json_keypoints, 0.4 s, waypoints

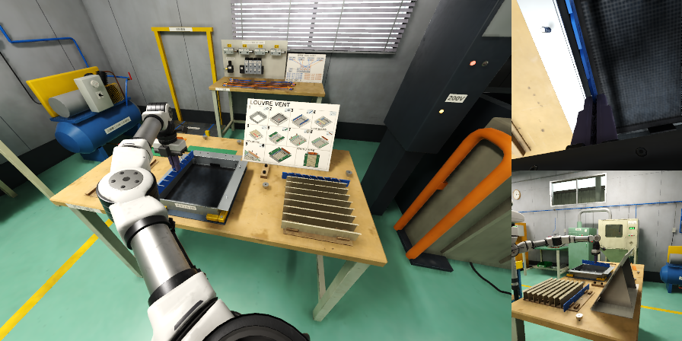R 843 323 91, -5 1 -100, -20 -98 0, 3. Base. Head 0 39. Camera 256 0 551, 78 0 -63, 0 -100 0
{"arm": {"points": [849.3, 321.4, 210.8, 845.2, 333.9, 91.0, 840.6, 311.6, 91.0]}, "base": [0.0, 0.0, 0.000], "head": [-0.001, 0.681]}

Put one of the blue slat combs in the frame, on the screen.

{"arm": {"points": [845.8, 322.6, 198.4, 846.8, 332.9, 78.4, 842.7, 313.0, 78.4]}, "base": [0.1, 0.1, 0.000]}
